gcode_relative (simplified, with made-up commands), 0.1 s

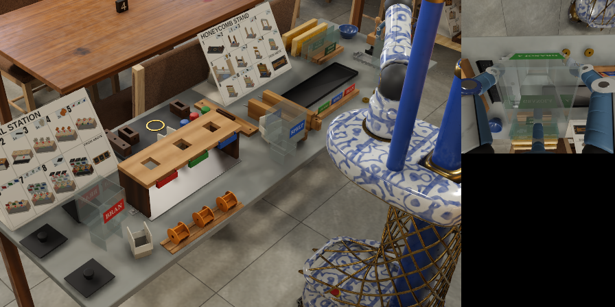R 382 -556 182, -1 1 -100, 50 86 0, 107, tips 0 -65 147, 55 30 147, -50 29 147. Base. Camera -652 1490 1342, 54 -57 -62, -72 -69 1

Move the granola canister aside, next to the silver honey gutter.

G91 G1 X0.1 Y-0.1 Z-2.3 A0.0 B0.0 C0.0 S91.9
